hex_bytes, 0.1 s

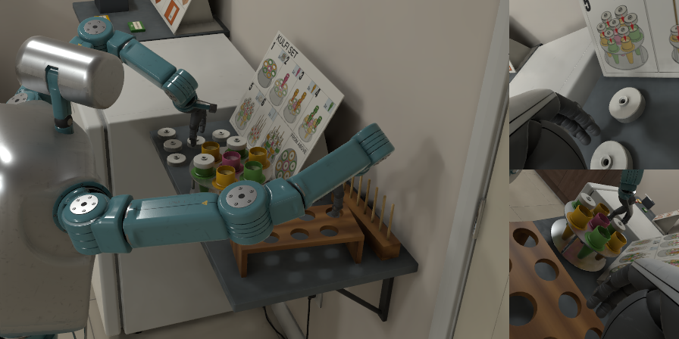R 184 923 1338, 0 100 0, -50 0 86, 48, tips 15 15 124, 21 78 125, 4 78 125. L -126 1026 1802, 0 100 0, -17 0 -99, 59, tips 15 -10 124, 21 -83 125, 4 -83 126. Base. Camera 1055, 2 53 85, 100 -3 0

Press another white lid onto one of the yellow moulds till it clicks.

8008008008008008008008008008008008008008008008007FE7FF83C8008008006FD7FE7C98008018298007FF829800800800800
